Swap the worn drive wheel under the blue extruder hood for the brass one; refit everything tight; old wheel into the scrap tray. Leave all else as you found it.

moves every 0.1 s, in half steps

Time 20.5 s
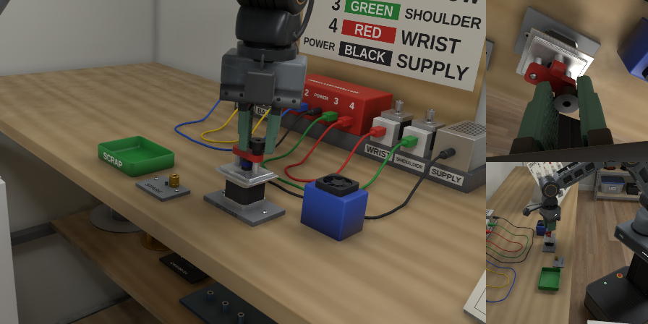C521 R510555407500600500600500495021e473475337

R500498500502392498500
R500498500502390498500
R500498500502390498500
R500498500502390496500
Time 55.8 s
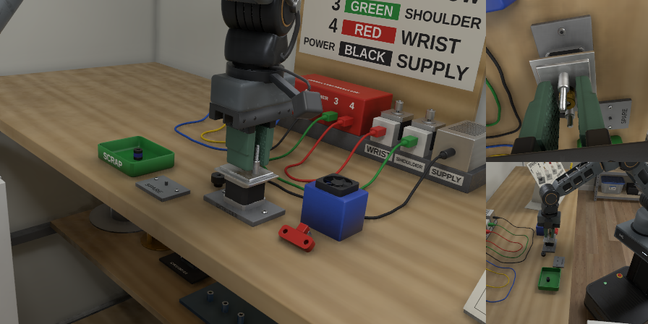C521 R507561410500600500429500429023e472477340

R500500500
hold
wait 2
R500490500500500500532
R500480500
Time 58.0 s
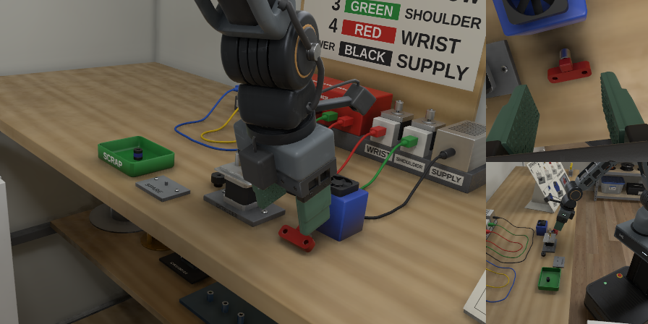C521 R519567385523594524569501428058e470465321

R500510500498488496500
R500502500500496500500
hold
hold
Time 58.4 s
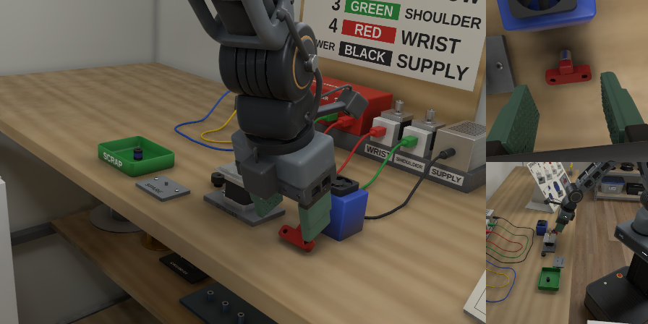C521 R519568385523594524572500430058e470465321

R507506505
R511514511
R516524514
R516528514500502498500
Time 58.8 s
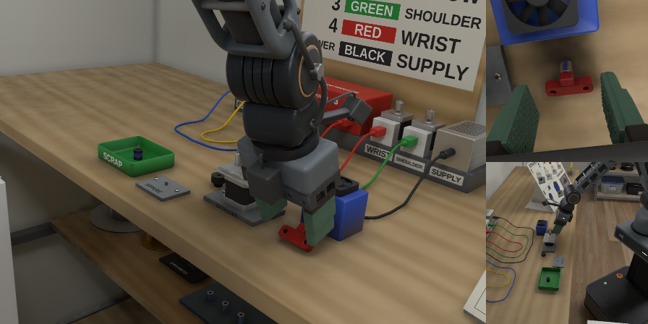C521 R521571387523594524572501430058e473467324

R511524509
R504516504
hold
R500502500
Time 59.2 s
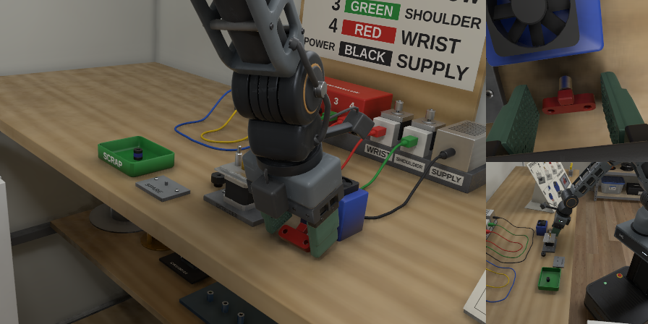C521 R523575388524594524571500430058e475469327

hold
hold
R500500500500500500476
hold
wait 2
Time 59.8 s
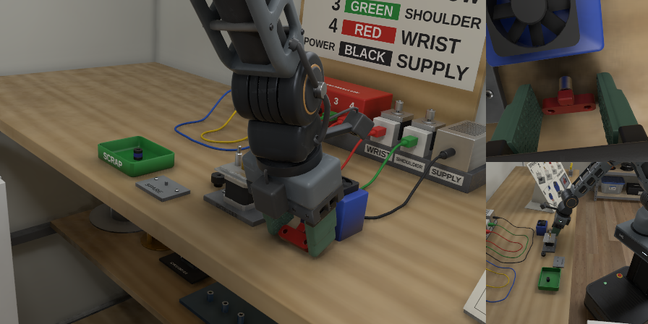C521 R523575388524594524571500430047e475469327

hold
hold
hold
hold
R500490500498500502500
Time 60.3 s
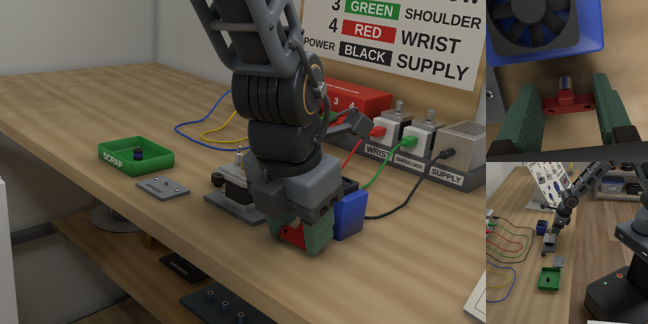C521 R523575388524594524571500430045e475469327

R498478500496500504500
R496462502491500509500
R494446505486500516500
R491434509482500520500
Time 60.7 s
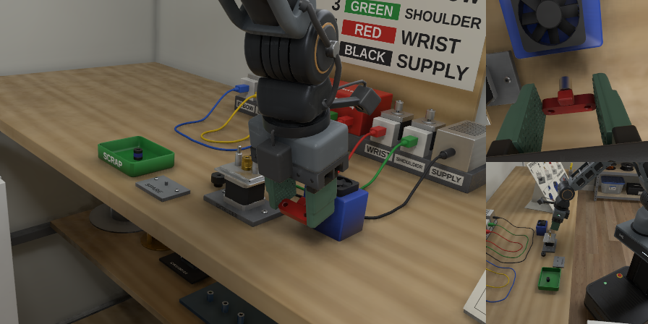C521 R522565389516597516571500429045e473468325

R486432516478500522500
R479436528476500525500
R474442539476498525500
R471454547476498525500
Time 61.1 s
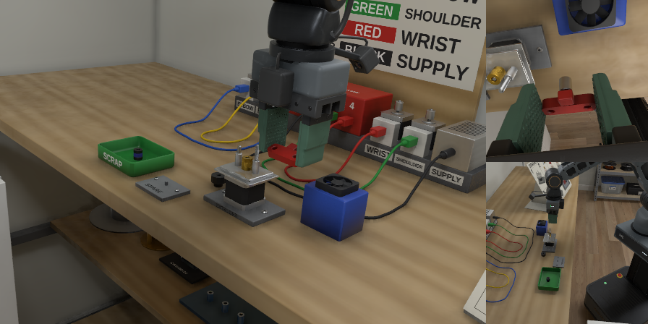C521 R517551396498600499571500430045e474470329

R468468554476500525500
R466486558474500525500
R466500556476500523500
R473516545482500518500
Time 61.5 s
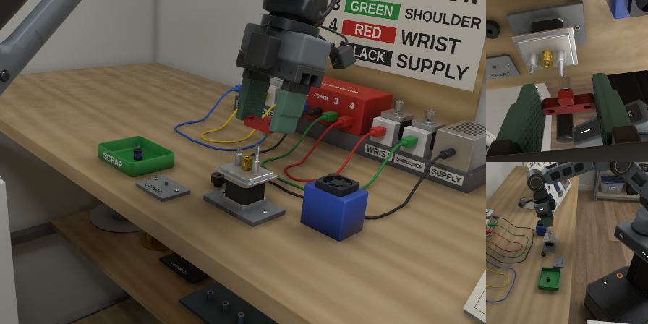C521 R510548408481596481571500429045e478483343

R481526530485500514500
R490524515491500509500
R497516506
R498506502
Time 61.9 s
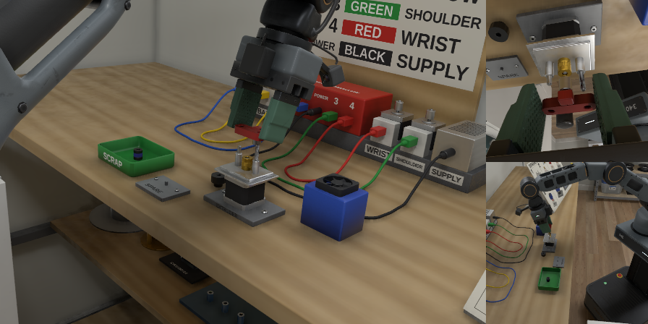C521 R508552411476594476571500429045e480492350

hold
R500502500
hold
hold
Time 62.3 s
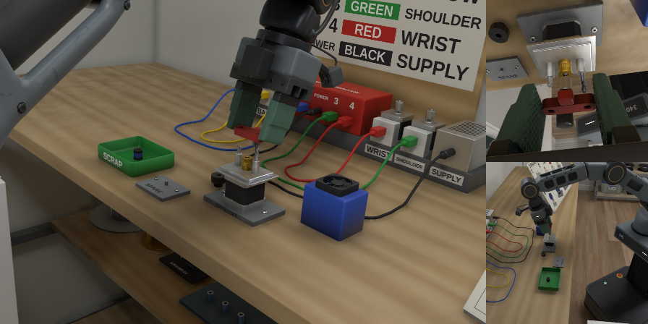C521 R508552411476594476571500429045e480492350

R500504500500502498500
R500508500502504498500
R500510500502502498500
R502510500
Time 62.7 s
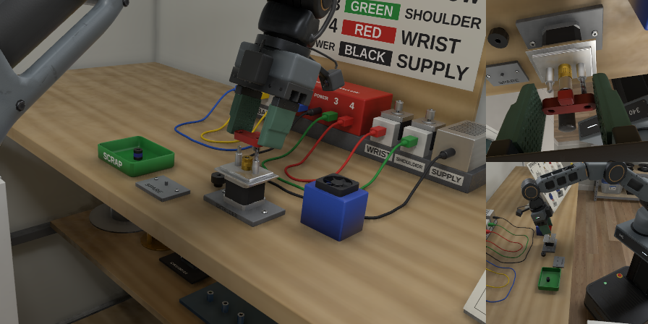C521 R508554411477595477570499428045e480492349

R500510500
R500514500
R500514500
R500510500
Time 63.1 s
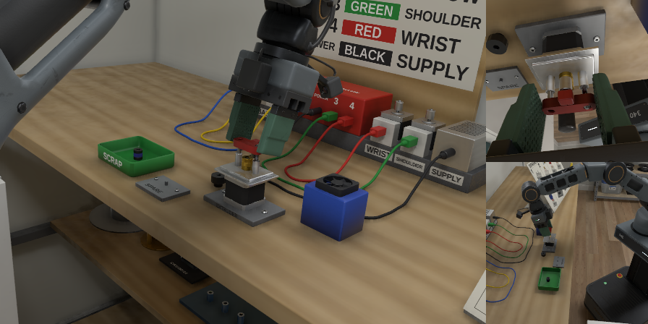C521 R508557411477595477570499428045e480492350

R500510500
R500512500
R500512500
R500508500
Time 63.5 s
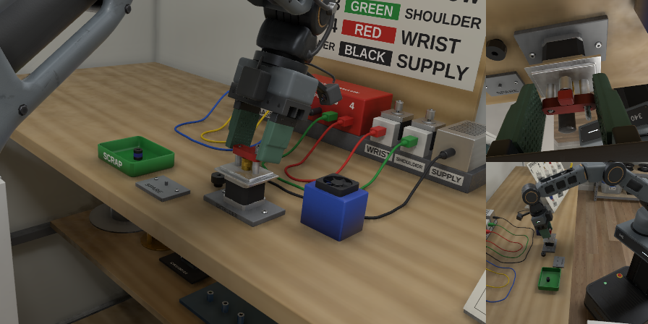C521 R508559411477595477570499428045e480493350

R500506500
hold
hold
R500500500500500500500
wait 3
R500500500500500500513
hold
hold
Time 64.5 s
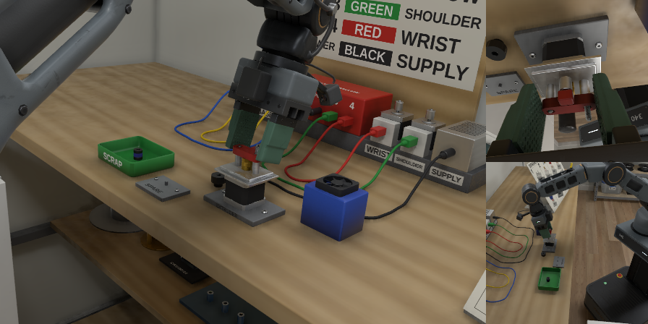C521 R508559411477595477570500428045e480493350

hold
hold
hold
hold
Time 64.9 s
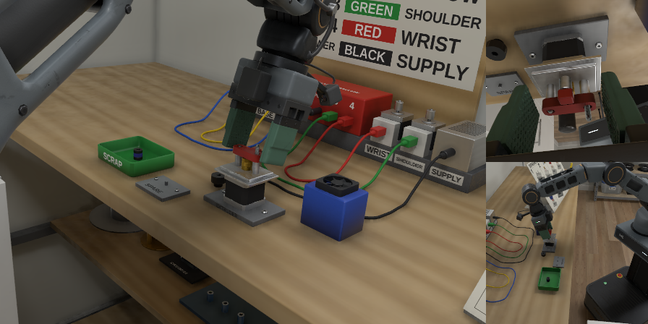C521 R508559411477595477570500428058e480493350

hold
R500494500
R500486500500500498500
R496468504502498496500
R489454509506494495476
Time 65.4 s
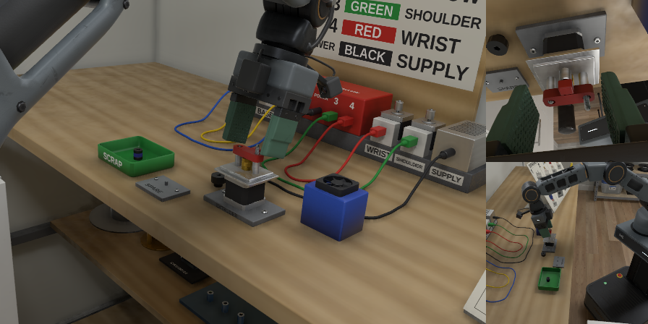C521 R508555411478595477570499429058e479492349

R474454521512488495500
R459464533513486493500
R448490542515484490500
R445518546517482490500
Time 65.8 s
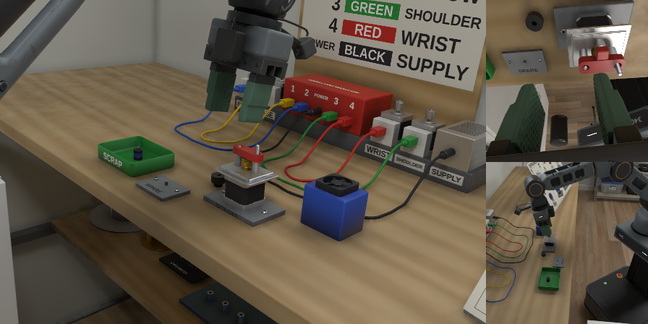C521 R498549419487598486578502438038e471487349

R450544542515482488500
R461560534515484488500
R472568523515484490500
R485566514513486491500
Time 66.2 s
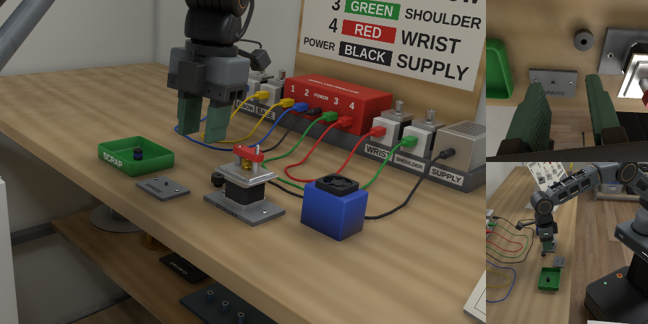C521 R491561426495600495585501448034e468487351

R495552509509490491500
R496532504506494495500
R498516500504496498500
hold
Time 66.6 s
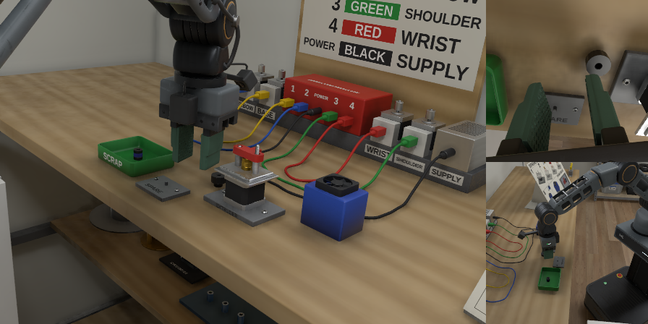C521 R490569427500600500588500453034e467488352

hold
R500494502500502500540
R499488506500502500540
R497480510500500500540
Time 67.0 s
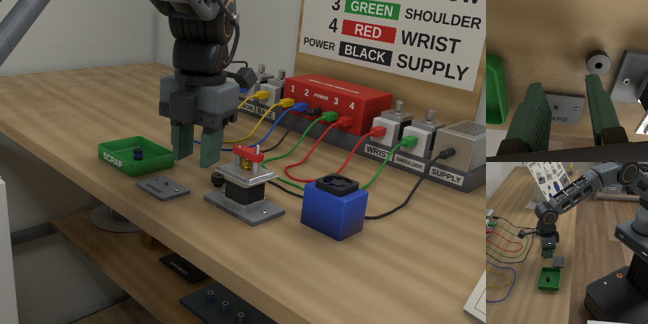C521 R490568427500600500588500452037e467488352

R495472513500500500540
R493468513500500500534
R493470513
R495478511
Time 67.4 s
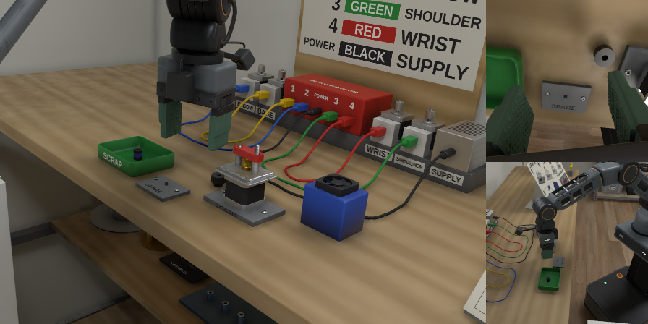C521 R488560431500600500588500452077e466488352

R497486508
hold
R500498500
hold
hold
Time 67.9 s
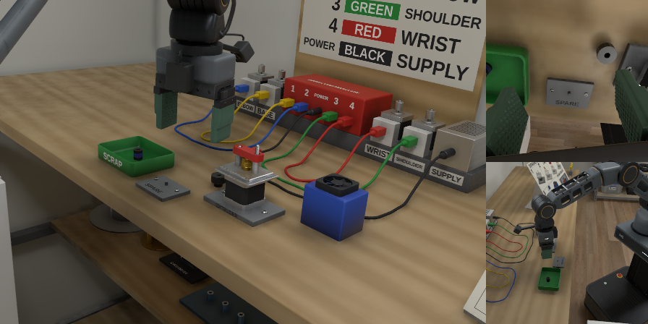C521 R488559431500600500588500452080e466488352

R502500500500508500460
R506498499500520500460
R510498499500536500460
R512498499500550502460
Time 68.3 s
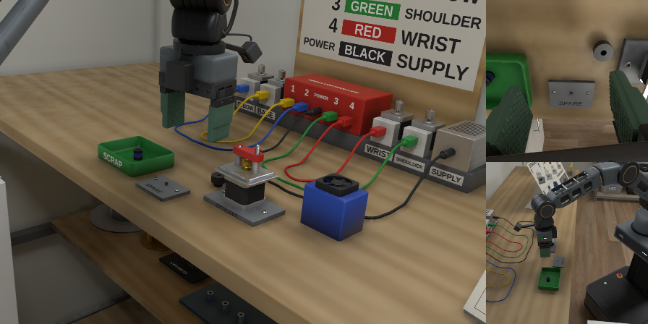C521 R490559431500600500576500435062e466488352

R514500497498560502468
R516502496498564502500
R516504496500564500500
R514506497500564500500
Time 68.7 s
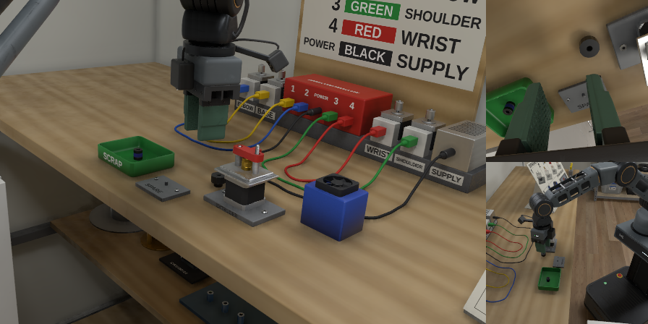C521 R493559430500600500542500409034e468489352

R512508497500564500500
R512510499500564500500
R512512499500564502500
R510514497500566502500
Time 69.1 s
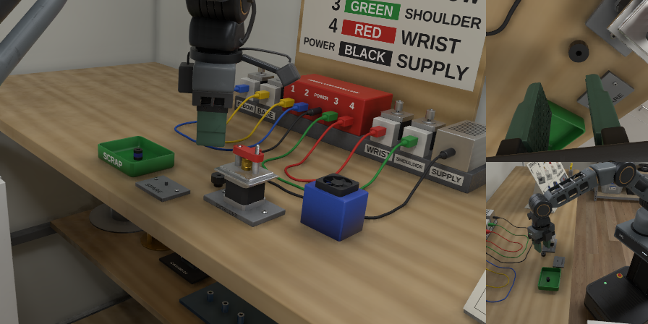C521 R495561430500600500494500400034e469490352

R508516497498564500500
R504516500498564500500
R504516500500564502500
R504516500500564502500
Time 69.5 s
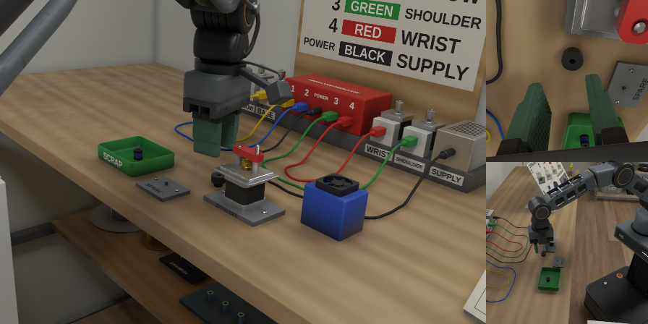C521 R496565429499600500447499415034e470491353

R502516500500560500500
R500514500500556500500
R500510500500542500500
R500506500500526500500
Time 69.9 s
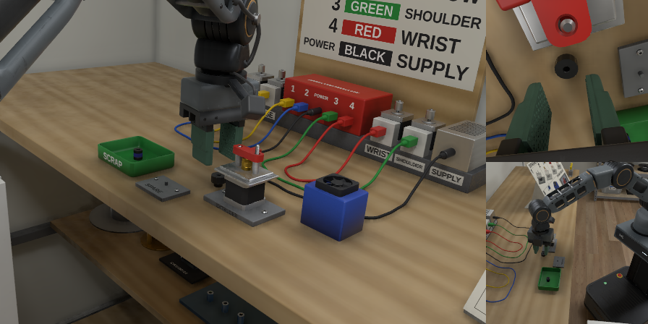C521 R497568429500600500417500445034e470492354

R500504500500512500500
hold
hold
R502508496500500500500
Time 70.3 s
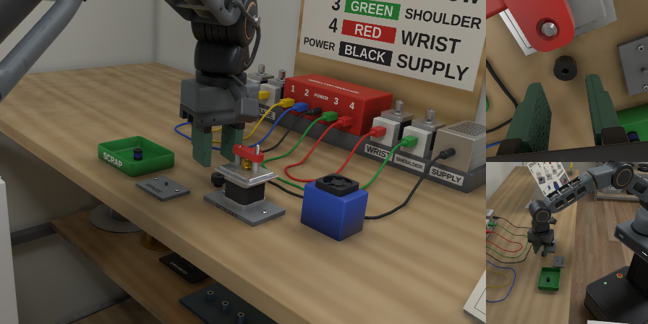C521 R497569429500600500415500447034e470492354

R503516492
R505524491
R505528491
R503524494
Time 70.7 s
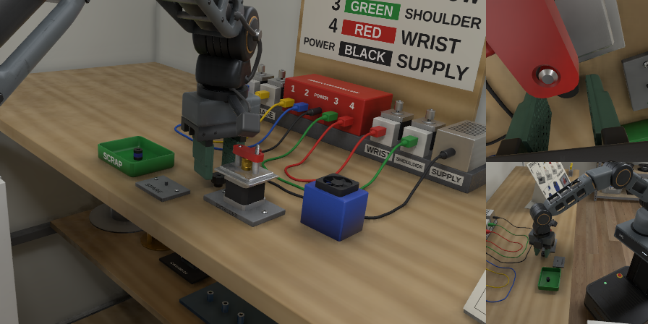C521 R498574428500600500415500448034e471492354

R502512498
R502506500
hold
hold
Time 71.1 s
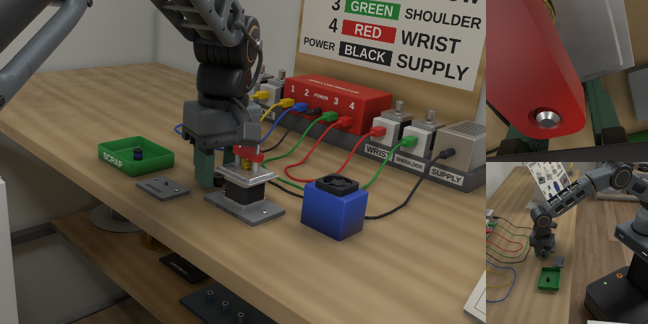C521 R498575427500600500415500448034e471493354

hold
R500498500500500500466
hold
hold
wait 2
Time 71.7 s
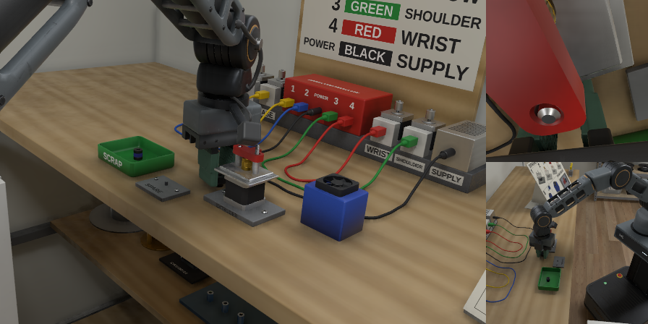C521 R498575427500600500415500447020e471493354

hold
hold
hold
R500494500500496500500
R500486500500488500500
